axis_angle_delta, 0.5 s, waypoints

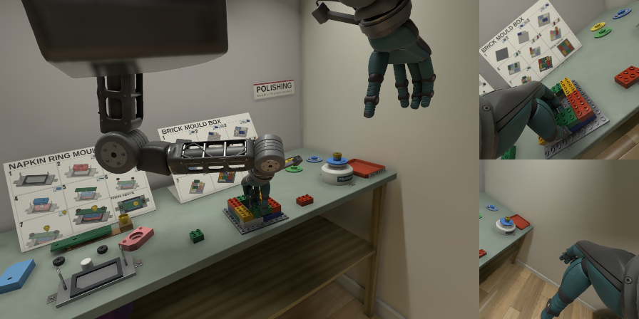R 389 -113 354, 0 0 -100, 100 0 0, 96, tips 15 -12 123, 21 106 124, 4 106 125, -13 107 122. L 293 194 52, 0 -1 -100, -10 -100 1, 26, tips 15 -25 124, 24 -66 125, 7 -66 125, -10 -42 56. Base. Camera -63 -375 430, 45 84 -32, 86 -50 -9

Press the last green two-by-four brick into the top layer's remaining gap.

right position: 0.0 -0.1 0.0; rotation: -0.30 0.94 0.14 0.1
left position: -0.4 0.0 -1.8; gripper: 1.2; thumb: 0.3 -3.3 -1.2; index: -0.2 1.6 -0.5; middle: -0.1 1.6 -0.7; ring: 0.0 -0.1 0.0
base: 0.0 0.0 0.0
